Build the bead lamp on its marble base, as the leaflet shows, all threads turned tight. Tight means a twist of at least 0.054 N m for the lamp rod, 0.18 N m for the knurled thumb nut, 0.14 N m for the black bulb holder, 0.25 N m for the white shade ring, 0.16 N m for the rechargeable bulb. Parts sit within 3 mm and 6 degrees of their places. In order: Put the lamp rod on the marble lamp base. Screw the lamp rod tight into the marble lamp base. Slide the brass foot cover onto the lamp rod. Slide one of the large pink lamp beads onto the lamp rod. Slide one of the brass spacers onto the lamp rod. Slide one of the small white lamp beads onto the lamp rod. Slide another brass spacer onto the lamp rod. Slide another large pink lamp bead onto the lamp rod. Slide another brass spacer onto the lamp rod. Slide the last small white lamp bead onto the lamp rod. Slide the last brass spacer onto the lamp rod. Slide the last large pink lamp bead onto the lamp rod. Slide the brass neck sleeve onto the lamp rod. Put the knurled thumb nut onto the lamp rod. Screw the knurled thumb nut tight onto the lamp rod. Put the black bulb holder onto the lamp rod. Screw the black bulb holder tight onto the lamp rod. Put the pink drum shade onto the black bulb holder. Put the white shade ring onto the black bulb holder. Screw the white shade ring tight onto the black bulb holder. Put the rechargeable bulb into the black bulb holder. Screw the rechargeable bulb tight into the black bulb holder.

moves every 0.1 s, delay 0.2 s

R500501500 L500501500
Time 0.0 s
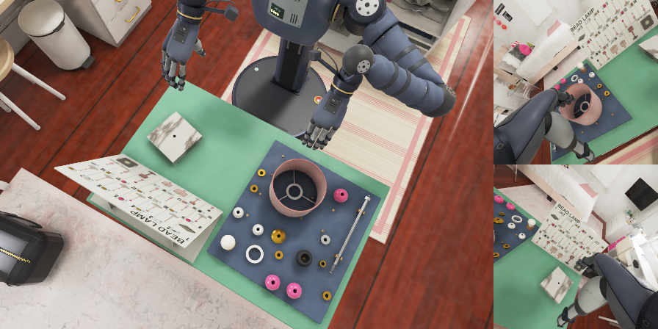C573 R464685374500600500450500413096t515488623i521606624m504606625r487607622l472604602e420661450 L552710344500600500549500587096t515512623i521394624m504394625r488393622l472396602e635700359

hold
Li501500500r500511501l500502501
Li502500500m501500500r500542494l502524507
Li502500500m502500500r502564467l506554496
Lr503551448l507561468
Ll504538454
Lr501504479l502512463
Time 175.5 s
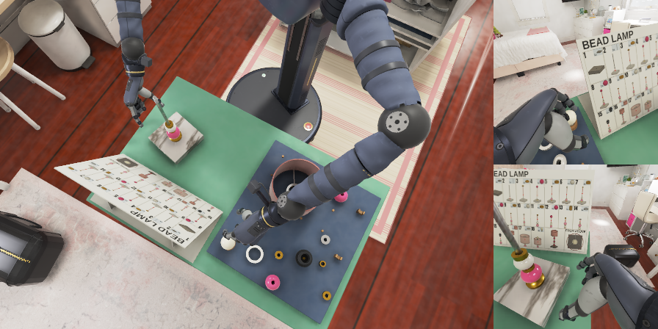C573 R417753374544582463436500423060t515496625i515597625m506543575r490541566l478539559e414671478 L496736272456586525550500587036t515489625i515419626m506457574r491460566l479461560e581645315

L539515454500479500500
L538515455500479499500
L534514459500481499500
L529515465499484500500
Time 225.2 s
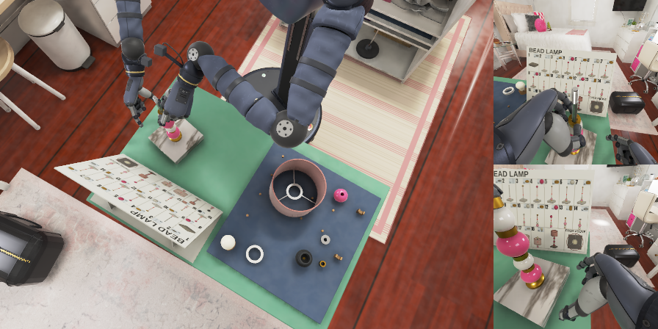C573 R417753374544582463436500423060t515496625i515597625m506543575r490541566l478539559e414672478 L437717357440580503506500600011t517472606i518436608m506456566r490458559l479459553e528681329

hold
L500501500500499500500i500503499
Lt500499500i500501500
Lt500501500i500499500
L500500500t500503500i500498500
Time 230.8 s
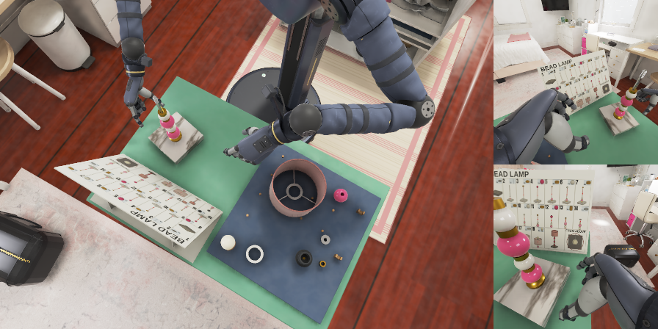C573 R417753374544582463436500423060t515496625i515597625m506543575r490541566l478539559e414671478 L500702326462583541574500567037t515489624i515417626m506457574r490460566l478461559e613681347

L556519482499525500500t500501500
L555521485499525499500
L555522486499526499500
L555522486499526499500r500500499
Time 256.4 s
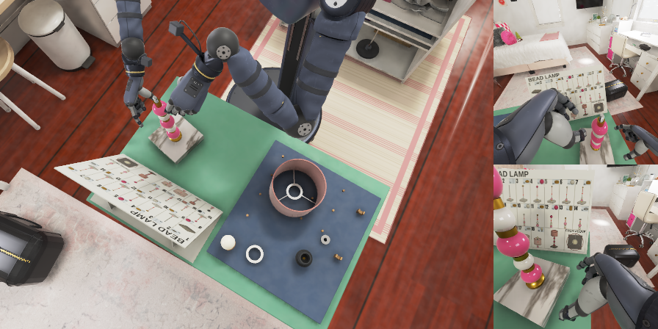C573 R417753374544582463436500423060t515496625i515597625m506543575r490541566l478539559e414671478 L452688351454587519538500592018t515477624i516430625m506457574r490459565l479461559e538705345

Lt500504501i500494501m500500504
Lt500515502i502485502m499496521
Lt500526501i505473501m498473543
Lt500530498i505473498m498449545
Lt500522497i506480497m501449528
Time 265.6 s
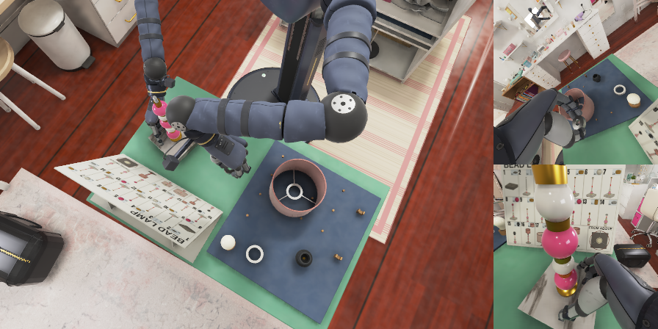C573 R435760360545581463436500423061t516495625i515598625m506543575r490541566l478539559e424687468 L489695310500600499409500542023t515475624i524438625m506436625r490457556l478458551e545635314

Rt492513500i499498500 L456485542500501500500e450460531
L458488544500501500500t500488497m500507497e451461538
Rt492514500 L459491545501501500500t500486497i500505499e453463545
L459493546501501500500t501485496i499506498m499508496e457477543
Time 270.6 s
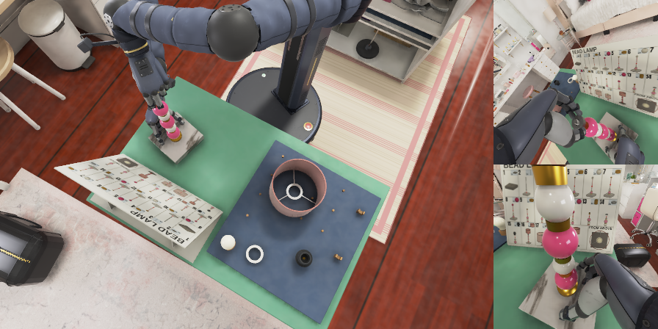C573 R435759360545581463436501423059t515496624i515597626m506543575r490541566l478539559e424687468 L438694357499600500466500594021t516474625i524439625m506437624r490457556l478458551e496620346

Rt490515500 L499504499500558500500e539491470
L499504499501558499500e541496470
Ri499497500 L499504499501558499500e542501471
L499504499500555500500e539503475
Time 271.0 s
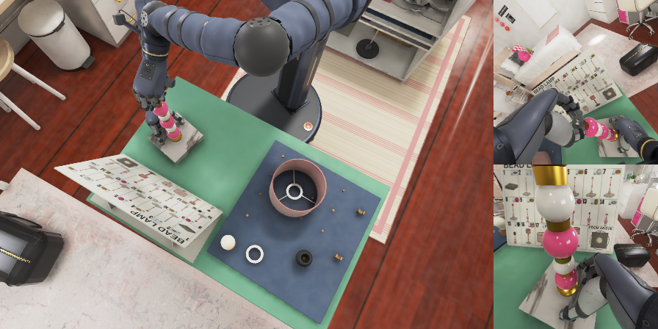C573 R435759360545581463436500423059t515496624i515596626m506543575r490541566l478539559e424687468 L438694357499600500549501587021t515474625i524439625m506437625r490457556l478458551e509615334

L500504499500551501500e533504481
Rt490515501 L499504499501544500500e525503487
Ri499498500 L499504498501537500500e516503492
L499504498501532500500
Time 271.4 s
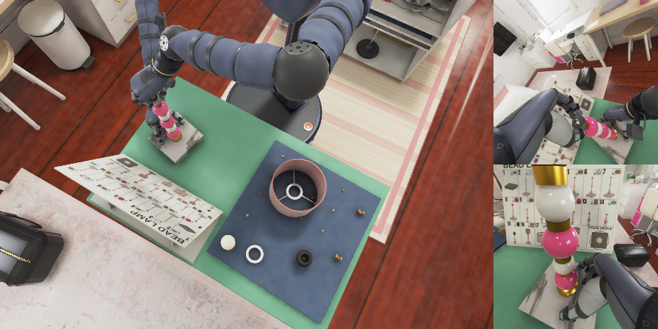C573 R435759360545581463436500423059t515496624i515596626m506543575r490541566l478539559e424687468 L438694358500600499598500518021t515474625i524439625m506436625r490457556l478458551e526616323

L499504498501530500500e509517491
L499504498501531500500e509536487
Rt490514500 L499504497501532500500e505540489
Ri499498500 L499504497501533500500
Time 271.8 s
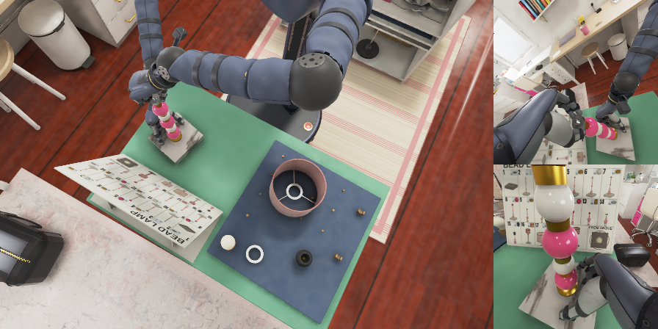C573 R435759360545581463436501423059t515497625i515597625m506543575r490541566l478539559e424687468 L438694358500600499597499476021t515474625i524439625m506436625r490457556l478458551e529620321

Rt490513500 L499504498501536500500
L499504498500541499500
L499504497500546499500e471521511
L499504497501552499500e462514518
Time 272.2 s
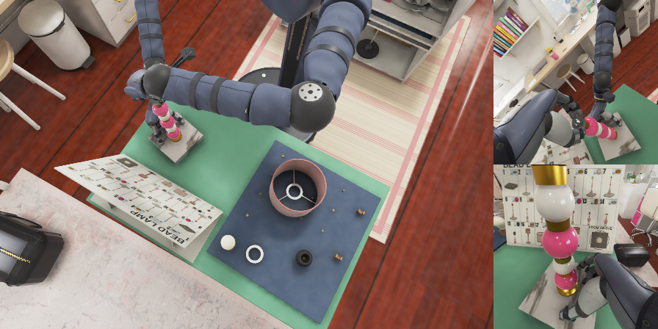C573 R435759360545581463436501423059t515497625i515597625m506543575r490541566l478539559e424687468 L438694358500600499574500433021t515474625i524439625m506436625r490457556l478458551e529635318

L499504497501556499500e455510524
Ri499499500 L499504497500558499500t499480494e451505532
Rt490513500 L499504497500558499500e451500536
L498504497500558499500e453497541
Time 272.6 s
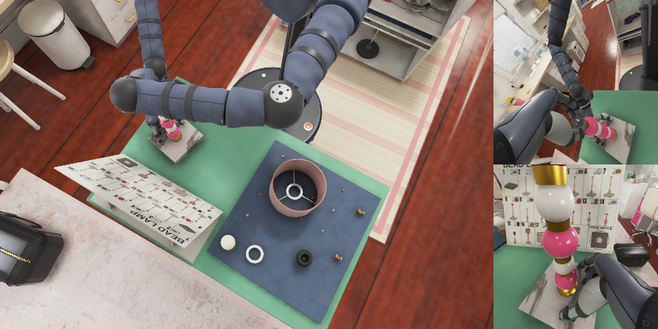C573 R435759360545581463436501423059t515496624i515597625m506543575r490541566l478539559e424687468 L439694358499600500510500400021t515474625i524438625m506436625r490457556l478458551e515642325

Rt490512500 L498504497499558499500e459497541
L498504497499557499500e467489539
Ri498499501 L498503498499554498500e475477535
L498503498499537498500
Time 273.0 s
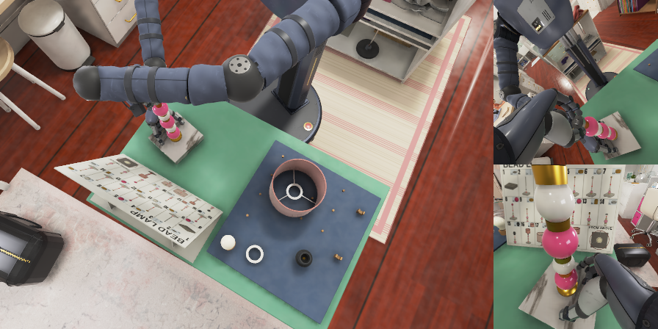C573 R435759360545581463436501423059t515496624i515597625m506543575r490541566l478539559e424687468 L439694357498600500432499427021t515474624i524439625m506436625r490457556l478458551e496642340

L498503498499516499500
Le499494503
hold
Ri499501499
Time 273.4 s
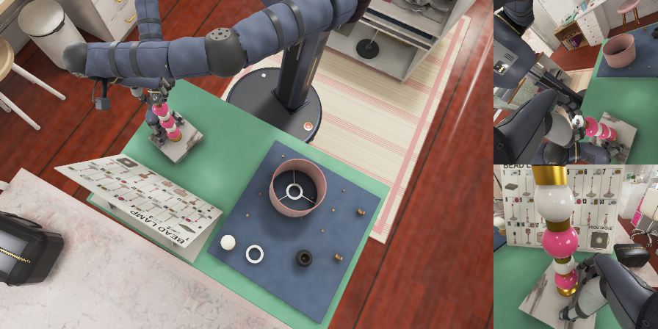C573 R435759360545581463436500423059t515496624i515596626m506543575r490541566l478539559e424687468 L439694357499600500404500473021t515474625i524439625m506437625r490457556l478458551e489636349

Lt498485496i499505499m500508497
Lt499494499i499502500m500504499
L498504499500499499500t500501500i500499500m500499500
L497504499t500502500i500498500m500498500
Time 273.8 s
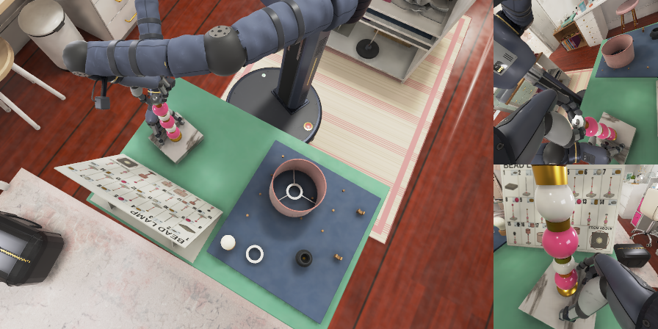C573 R435759360545581463436500423059t515496624i515596626m506543575r490541566l478539559e424687468 L439694357499600500404499473021t515474625i524438625m506436625r490457556l478458551e489635350

Ri499501499 L497504499500498500500t500502500i500497500m500497500
L497504499500481500500t500503500i500497500m500496500
L497503498500459500500
L498503497500447500500t500501500e523501470
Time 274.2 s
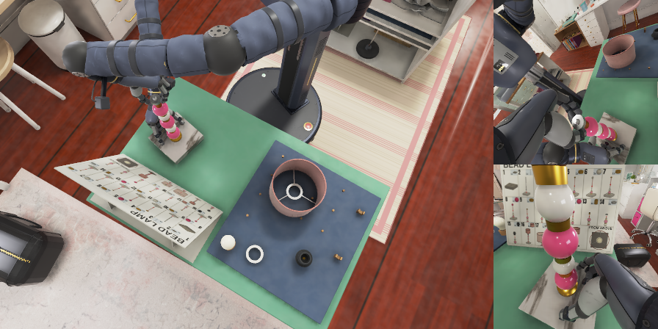C573 R435759360545581463436501423059t515496624i515597625m506543575r490541566l478539559e424687468 L439694357500600500404500471027t515477625i524436625m506434625r490457556l478458551e489636350

L499503497501444500500
L499502498501443500500e540493459
Ri498500501 L499502498501443500500
L498501498501443501500e549486463
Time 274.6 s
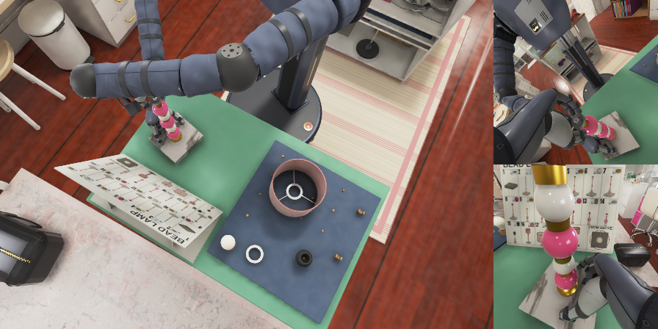C573 R435760360545581463436501423059t515496624i515597625m506543575r490541566l478539559e423687468 L438695357500600499454499411031t515478625i524434625m506431625r490457556l478458551e501637335

L498501498500443501500i500498500r500501501l500501501
Rt491512501 L499502498500444501500t500499500r500501502e545477477
L499502498501446501500
Rt491513501i499502499 L498502498501451501500i500499500m500499500r500501506l501501505e526461497
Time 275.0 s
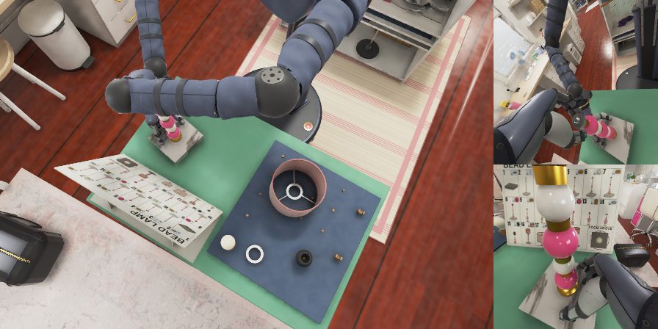C573 R435759360545581463436500423059t515496624i515597626m506543575r490541566l478539559e424687468 L438695357501600499525499403031t515478625i524433625m506431625r490457556l478458551e516633324

L498502499501457501500t500499500i500499500l501501505
L498502499500461501500r500501503l500501503e497440524
Rt491512500 L499503499500469500500r500500502l500500502
Ri498502499 L499502498500479500500r500500502l500500502
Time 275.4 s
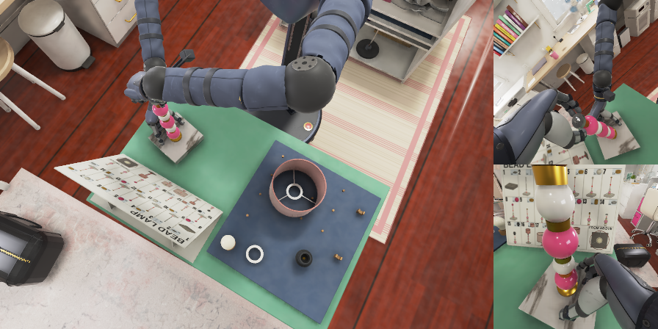C573 R435759360545581463436501423059t515497625i515597626m506543575r490541566l478539559e423687468 L438695357500600500583500445032t515477625i524431625m506430625r490459562l479460556e527618322

L498503497500485500500e488469527
Rt490511500 L498502497500486500500r500500502l500500502e493480518
Rt490511500 L499503498500486499500e497489510
L499502498500486500500e499493506
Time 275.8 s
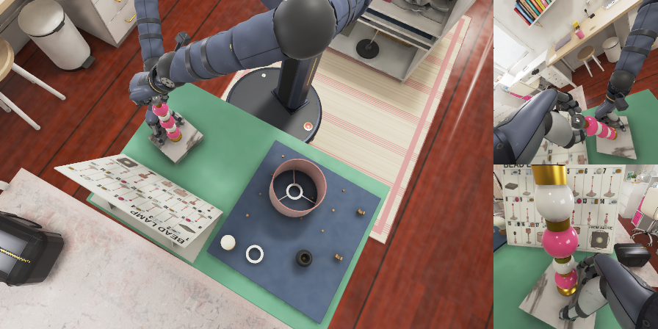C573 R435760360546581463436501423059t515497625i515598625m506543575r490541566l478539559e423687468 L438695357500600500597500477031t515477625i524431625m506430625r490459564l478460558e522598335

L498503499500486500500r500501501
L497503499501485500500
Rt491511500 L498504499501476499500e504515486
L499503497500463500500e500521485
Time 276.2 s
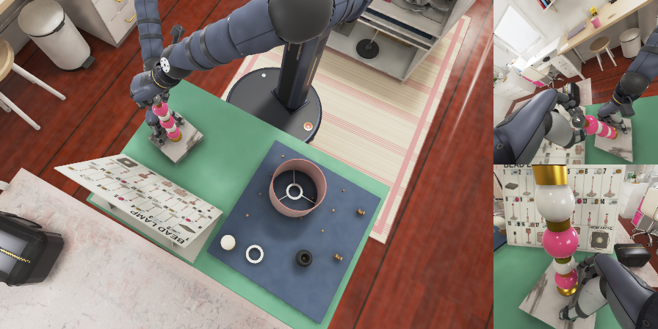C573 R435759360545581463436501423059t515497624i515597625m506543575r490541566l478539559e423687468 L439694357500600500600500497031t515477625i524431625m506430625r490459565l478460559e520595338

L498502497500454501500e490522492
L497502498500448501500e478522501
L497503499500445499500
Rt491512501 L498503499500444499500e464518518
